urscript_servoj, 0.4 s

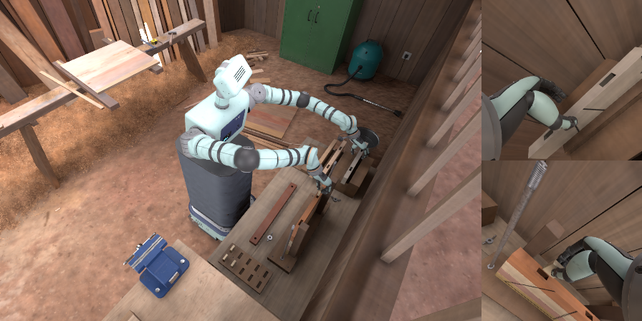R joints 120 32 -106 80 97 -66 100, 611 7 288, 0 -1 -100, 100 0 0, 6, tips 12 30 105, 17 49 105, 4 49 105. L joints 52 60 -32 71 74 -59 33, 664 411 183, 12 0 -99, -99 0 -12, 41, tips 13 -13 104, 18 -66 105, 4 -66 105. Torso joints 215. Base. Camera 710 -736 1286, -38 51 -77, 80 60 0
servoj([2.0867, 0.5531, -1.8460, 1.4038, 1.6981, -1.1606, 1.7421]) # right
rq_move(236) # right
set_thumb([0.012, 0.030, 0.105]) # right
set_index([0.017, 0.049, 0.105]) # right
set_middle([0.004, 0.049, 0.105]) # right
servoj([0.9051, 1.0537, -0.5655, 1.2451, 1.2831, -1.0328, 0.5695]) # left
rq_move(126) # left
set_thumb([0.013, -0.013, 0.104]) # left
set_index([0.018, -0.066, 0.105]) # left
set_middle([0.004, -0.066, 0.105]) # left
set_torso([0.215])
set_base([0.000, 0.000, 0.0000])

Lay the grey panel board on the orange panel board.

servoj([2.0690, 0.5533, -1.8542, 1.4191, 1.6691, -1.1434, 1.7854]) # right
rq_move(255) # right
set_thumb([0.012, 0.038, 0.102]) # right
set_index([0.017, 0.044, 0.103]) # right
set_middle([0.004, 0.046, 0.103]) # right
servoj([0.8823, 1.0245, -0.5745, 1.2264, 1.2419, -0.9878, 0.5614]) # left
set_middle([0.004, -0.067, 0.105]) # left
set_base([0.000, 0.000, 0.0001])
